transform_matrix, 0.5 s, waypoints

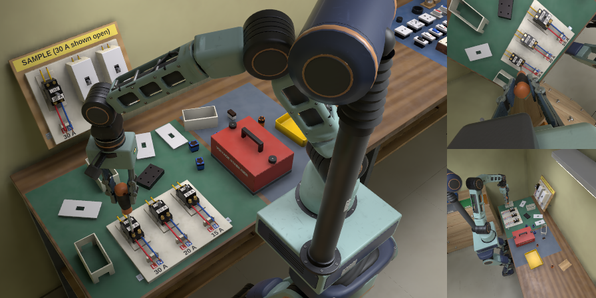R 320 393 1019, 0 -1 -100, -66 -75 1, 32. Base. Camera -399 664 1920, 55 -44 -71, -62 -79 1
matrix: 0.752 -0.659 -0.002 0.320 -0.659 -0.752 -0.007 0.393 0.003 0.006 -1.000 1.019; gripper: 0.032
base: 0.000 0.000 0.000

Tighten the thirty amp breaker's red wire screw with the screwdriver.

matrix: -0.114 -0.993 -0.003 0.325 -0.993 0.114 -0.002 0.395 0.003 0.003 -1.000 1.017; gripper: 0.000
